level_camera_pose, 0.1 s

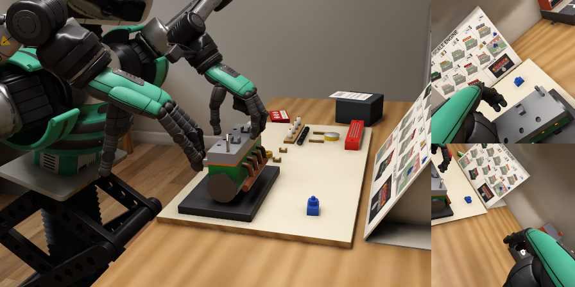R -99 229 583, 1 100 0, 99 -1 16, 96, tips 15 -12 123, 21 106 124, 4 106 125, -13 107 122, -28 104 102. L 25 302 922, -1 100 1, -93 -2 35, 64, tips 15 -7 125, 24 -86 126, 6 -86 126, -10 -42 57, -22 -41 52. Base. Camera 1256, -2 34 94, 100 6 0
R475557396501600500599499516096t500500500i500500500m500500500r500500500l500500500 L506576481499600501407498535064t500500500i500500500m500500500r500500500l500500500 B500500500

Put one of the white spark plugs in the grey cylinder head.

L506568480499600501406499535068t500502500i500498500m500497500r500501505l500501504
